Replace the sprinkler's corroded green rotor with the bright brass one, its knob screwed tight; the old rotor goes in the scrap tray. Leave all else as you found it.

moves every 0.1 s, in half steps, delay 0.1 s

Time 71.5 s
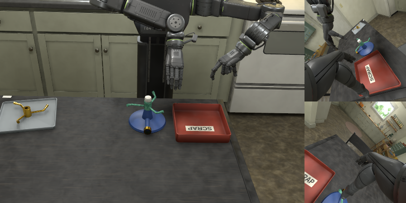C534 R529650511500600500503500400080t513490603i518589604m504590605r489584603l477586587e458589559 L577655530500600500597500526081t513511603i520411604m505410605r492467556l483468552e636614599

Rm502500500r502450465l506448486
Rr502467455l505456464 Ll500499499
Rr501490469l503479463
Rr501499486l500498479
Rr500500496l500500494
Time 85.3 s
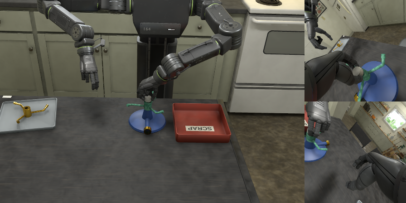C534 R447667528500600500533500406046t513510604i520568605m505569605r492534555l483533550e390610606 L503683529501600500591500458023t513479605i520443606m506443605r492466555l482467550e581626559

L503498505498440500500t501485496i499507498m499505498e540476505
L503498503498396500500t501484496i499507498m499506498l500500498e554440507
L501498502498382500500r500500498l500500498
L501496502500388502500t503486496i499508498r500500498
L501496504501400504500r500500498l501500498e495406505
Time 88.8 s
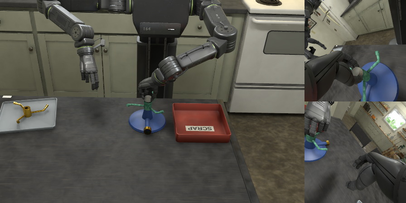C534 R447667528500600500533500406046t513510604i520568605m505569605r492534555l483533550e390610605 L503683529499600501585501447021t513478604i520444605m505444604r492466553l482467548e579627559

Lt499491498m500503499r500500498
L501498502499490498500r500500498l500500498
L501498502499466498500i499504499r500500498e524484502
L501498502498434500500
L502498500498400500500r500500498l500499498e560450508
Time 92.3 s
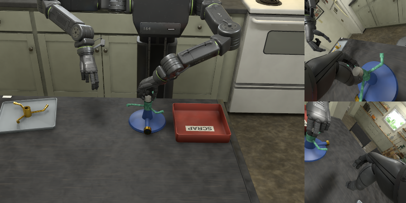C534 R447667528500600500533500406046t513510604i520568605m505569605r492534555l483533550e390610605 L503683529500600500590500456024t513479604i520443605m505443605r491466556l482467550e581626559

L503498503498446500500t501485496i499506499m500506498e538474505
L501498502499400498500l501500498
L501498502498382500500t502485496i499506498r500500498l501499498
L501498502500388502500i499507498m499506498r500500498e517396506
L501498504499400504500r500500498l500500498e495400505
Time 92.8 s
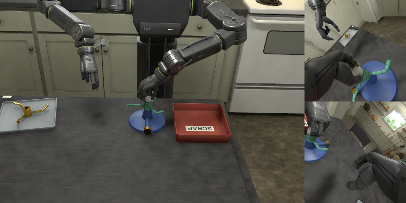C534 R447667528500600500533500406046t513510604i520568605m505569605r492534555l483533550e390610606 L503683529502600499599498515021t513477604i520444605m505444604r491466552l482466547e589614560

L503500507501404502500r500500498l500500498e497452503
L501498504501394502500e500514498
L501498502500382502500r500499498l500499498
L502496500498370501500e468546488
L500498500496362501500e434528484
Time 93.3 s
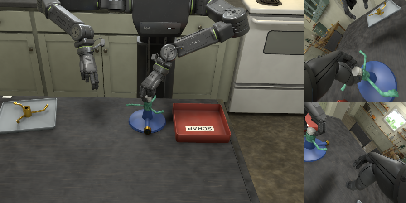C534 R447667528500600500533500406046t513510604i520568605m505569605r492534555l483533550e390609605 L503683529501600501559498581020t512476604i520444605m505443604r492466549l482465544e587612560

L500498500498358501500t503488497i499508498r500499498l500499499e397500484
L500498502498360500500e377464489
L501498502498378500500e375444499
L501496502499408498500t502490498i499505499m500504499e391442507
L504496501499468498500t501497500i500501500m500501500e440446510
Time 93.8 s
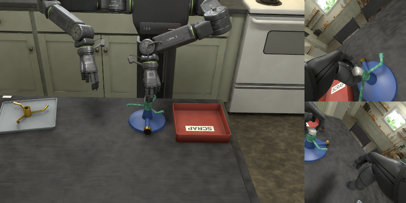C534 R447667528500600500533500406046t513510604i520568605m505569605r492534555l483533550e390610605 L502683529499600500471499596021t512477604i520444605m505444604r492465547l481464543e565606558

L504498501499528498500t500501500i500499500m500499500r500500501
L503498503500584498500i500498500m500499500e557484501
L503498503502616500500t500501500i500498500m500498500e610530497
L503498503500634500500t500502500i500497500m500497500
L504498501500636502500t500503500i500497500m500496500
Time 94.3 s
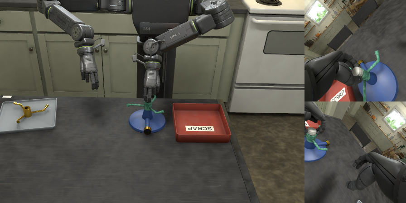C534 R447667528500600500533500406046t513510604i520568605m505569605r492534555l483533550e390610605 L503683529500600501524499597026t512479605i520441605m505441605r492465548l481464543e576604559

L503498503498628501500t500504500i500498500m500498500r500500502l500500501
L501500504500618502500i500499500r500501502
L501498502500606502500i500499500m501499500r500502503l500501503
L501496496500592502500r500502503l501502505e506500501
L499492494499580504500l501503503e530562497
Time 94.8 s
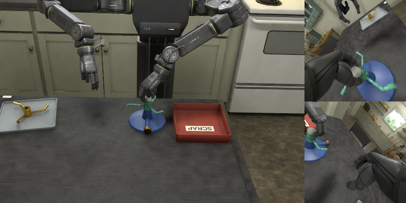C534 R447667528500600500533500406046t513510604i520568605m505569605r492534555l483533550e390610605 L503683529502600500589498545032t512483605i520439605m505438605r492467551l482466546e583600561

L499496498499576504500t501498500i500501500r500499504l501502504e546614497
L504498501500592502500t501494500i500505500m500504500
L506500501500614502500l500500502
L503498503501618502500t500495500i500505500m500504500
L499498506503606505500i499500500m500504500
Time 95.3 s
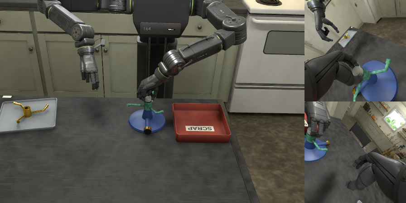C534 R447667528500600500533500406046t513510604i520568605m505569605r492534555l483533550e390610605 L503683528501600500597499477024t513478605i520442605m505442605r492466555l482467550e585622559

L499498506501556502500t500497499i499502500m500501500
L501498504500496502500t500490497i499504499m500503499r500500498l500499498e504498501
L501498502498434500500t500484495i500507498m500505498l501500498e546470507
L502498500497392497500r500500497l501500498
L501498502498382500500t501485496i499506498m499506498l501500498
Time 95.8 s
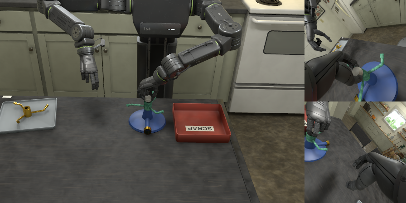C534 R448667528500600500533500406046t513510604i520568605m505569605r492534555l483533550e390610605 L503683529501600500599499484020t513477604i520444605m506443605r492466553l483467548e587621560

L500498502500390502500r500500498e507396504
L501498502501402504500r500500498l500500498e493408504
L501498504501402502500r500500498l500500498e494468501
L501498504500394502500
L500498500498380501500t502487496r500500498l500500498
